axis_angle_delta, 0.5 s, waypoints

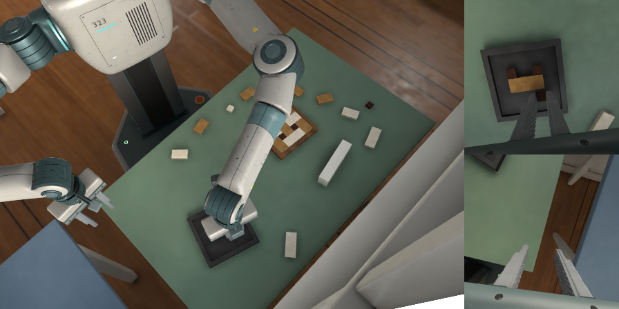R 464 -318 109, 0 0 -100, 32 -95 0, 51. L 691 -43 37, 0 0 -100, 9 100 0, 18. Base. Camera 951 -110 1096, -40 16 -90, 54 84 -8

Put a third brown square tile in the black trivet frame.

left position: -0.2 -0.1 -0.8; gripper: 1.2
base: 0.0 0.0 0.0
